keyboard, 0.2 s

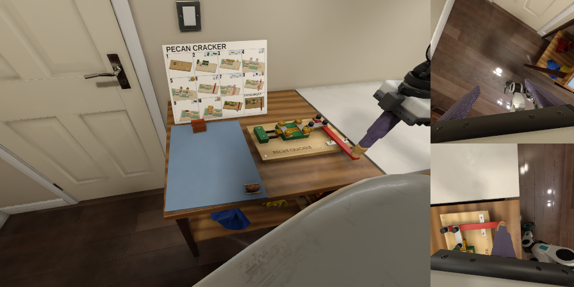R 456 348 339, 0 100 0, -5 0 -100, 0. L -440 254 -12, 0 100 0, 66 0 76, 128. Base. Head -29 46. Camera 444, 0 72 70, 100 0 0

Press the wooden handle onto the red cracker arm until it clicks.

R> a5 r8 s2 z29
